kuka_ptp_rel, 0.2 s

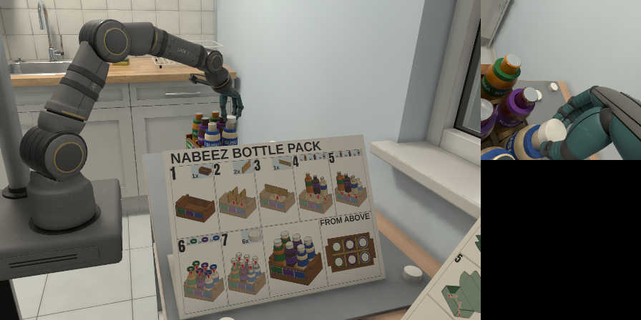R joints -39 28 -8 81 7 34 -4, 527 316 183, 0 0 -100, 84 54 0, 27, tips 13 18 105, 18 57 105, 3 58 105. Torso joints 487. Base. Camera 219 -835 540, 26 88 -39, 96 -28 2

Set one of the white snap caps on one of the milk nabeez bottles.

PTP_REL {A1 0.07, A2 0.34, A3 0.13, A4 0.55, A5 0.06, A6 -0.90, A7 -0.07}
GRIP(12.2)
